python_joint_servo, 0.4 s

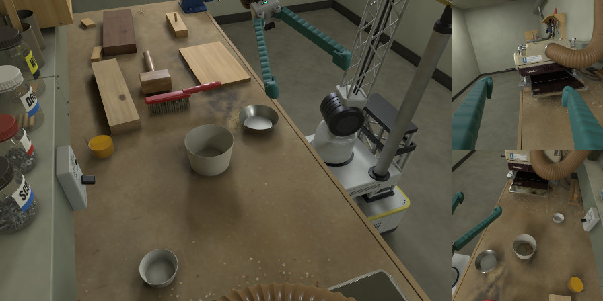R joints 14 -9 125 74 97 78, 465 304 304, 0 98 -19, 96 -5 -27, 170. Torso joints 146. Camera 911 955 775, -24 -68 -69, -94 33 0
arm.servo_j([0.239, -0.159, 2.179, 1.292, 1.697, 1.354])
arm.gripper.move(0.170)
torso.move(0.146)

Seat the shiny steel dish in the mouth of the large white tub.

arm.servo_j([0.336, -0.276, 2.158, 1.119, 1.574, 1.567])
